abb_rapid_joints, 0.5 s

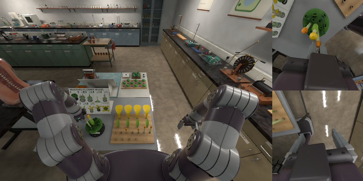R joints 36 9 39 106 0 25 -36, 315 -374 229, 0 0 -100, 0 -100 0, 94. L joints 35 24 24 101 0 31 -94, 367 406 238, 0 0 -100, -85 -53 0, 15. Torso joints 836. Base. Camera 24 0 903, 71 0 -70, 0 -100 0
T_ROB_R: MoveAbsJ [36.1,9.4,39.2,106.1,-0.1,25.4,-36.0], vmax, fine, tool0;
T_ROB_R: g_MoveTo 94.0;
T_ROB_L: MoveAbsJ [35.5,23.7,23.7,101.2,0.1,31.3,-93.6], vmax, fine, tool0;
T_ROB_L: g_MoveTo 14.5;
Set_torso [836.1];
Set_base [0.0,0.0,0.0];

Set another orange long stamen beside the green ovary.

T_ROB_L: MoveAbsJ [35.4,24.6,24.3,101.0,0.1,30.0,-93.5], vmax, fine, tool0;
T_ROB_L: g_MoveTo 5.0;
